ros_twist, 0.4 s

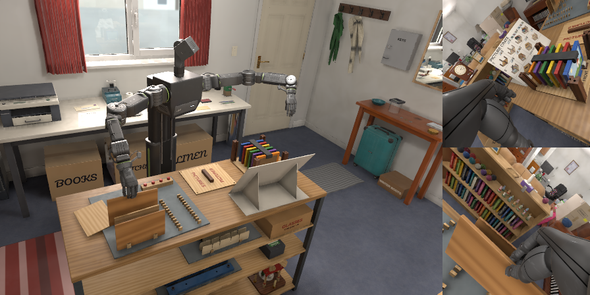R 506 -671 211, 0 0 -100, 96 -29 0, 2, tips 13 31 105, 17 45 106, 3 46 105, -10 45 102, -23 41 92. L 556 498 305, 0 0 -100, -64 77 0, 81, tips 13 10 103, 18 -89 104, 3 -90 105, -11 -90 102, -24 -88 86. Base. Camera 1449 -1305 1079, -54 69 -48, 75 65 9

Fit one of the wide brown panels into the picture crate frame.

right_twist: {linear: {x: -0.001, y: 0.000, z: 0.198}, angular: {x: 0.00, y: 0.00, z: 0.00}}
right_gripper: {position: 0.000}
right_thumb: {thumb_x: 0.000, thumb_y: 0.000, thumb_z: 0.000}
right_index: {index_x: 0.000, index_y: 0.000, index_z: 0.000}
right_middle: {middle_x: 0.000, middle_y: 0.000, middle_z: 0.000}
right_ring: {ring_x: 0.000, ring_y: 0.000, ring_z: 0.000}
right_little: {little_x: 0.000, little_y: 0.000, little_z: 0.000}
left_twist: {linear: {x: 0.000, y: 0.000, z: 0.000}, angular: {x: 0.00, y: 0.00, z: 0.00}}
left_gripper: {position: 0.081}
left_thumb: {thumb_x: 0.000, thumb_y: 0.000, thumb_z: 0.000}
left_index: {index_x: 0.000, index_y: 0.000, index_z: 0.000}
left_middle: {middle_x: 0.000, middle_y: 0.000, middle_z: 0.000}
left_ring: {ring_x: 0.000, ring_y: 0.000, ring_z: 0.000}
left_little: {little_x: 0.000, little_y: 0.000, little_z: 0.000}
cmd_vel: {linear: {x: 0.000, y: 0.000}, angular: {z: 0.000}}
